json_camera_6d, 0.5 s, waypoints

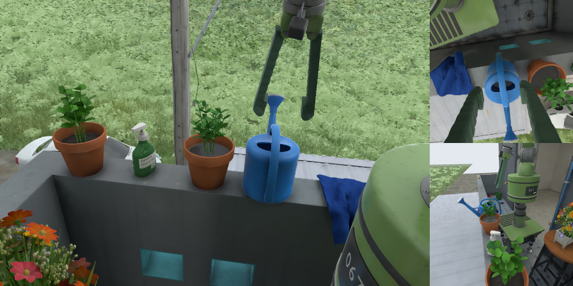R 152 -79 676, 1 69 72, -99 -11 12, 80. Camera 552, 4 -87 -49
{"arm": {"position": [0.152, -0.079, 0.676], "rotation": [-0.159, 0.711, -0.685, -0.987, -0.110, 0.116], "gripper": 0.080}}

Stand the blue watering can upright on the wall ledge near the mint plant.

{"done": true}
